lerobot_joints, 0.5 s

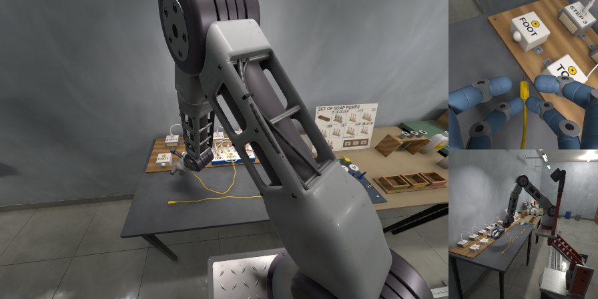R joints -32 46 124 -13 -33 74, 717 348 119, 50 46 -73, 81 -54 22, 22, tips 18 -19 131, 18 19 130, -18 10 147, -18 -7 145. Torso joints 517. Base. Head -6 45. Camera 231 182 692, 71 -7 -70, -10 -100 0
{"j1.pos": -32.1, "j2.pos": 45.6, "j3.pos": 124.0, "j4.pos": -12.7, "j5.pos": -32.7, "j6.pos": 74.0, "grip.pos": 18, "thumb_x.pos": 18.4, "thumb_y.pos": -19.1, "thumb_z.pos": 130.8, "index_x.pos": 18.4, "index_y.pos": 19.2, "index_z.pos": 130.4, "middle_x.pos": -18.4, "middle_y.pos": 10.1, "middle_z.pos": 146.6, "ring_x.pos": -18.4, "ring_y.pos": -6.8, "ring_z.pos": 145.4, "t1.pos": 517.3, "forward.pos": 0.0, "left.pos": 0.0, "turn_left.pos": 0.0, "pan.pos": -5.7, "tilt.pos": 44.7}

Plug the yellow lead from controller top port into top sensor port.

{"j1.pos": -33.1, "j2.pos": 41.2, "j3.pos": 114.2, "j4.pos": -14.4, "j5.pos": -5.2, "j6.pos": 62.0, "grip.pos": 18, "thumb_x.pos": 18.4, "thumb_y.pos": -19.3, "thumb_z.pos": 130.8, "index_x.pos": 18.4, "index_y.pos": 19.6, "index_z.pos": 130.5, "middle_x.pos": -18.4, "middle_y.pos": -3.1, "middle_z.pos": 140.4, "ring_x.pos": -18.4, "ring_y.pos": 10.1, "ring_z.pos": 136.4, "t1.pos": 517.3, "forward.pos": 0.0, "left.pos": 0.0, "turn_left.pos": 0.0, "pan.pos": -5.8, "tilt.pos": 44.7}
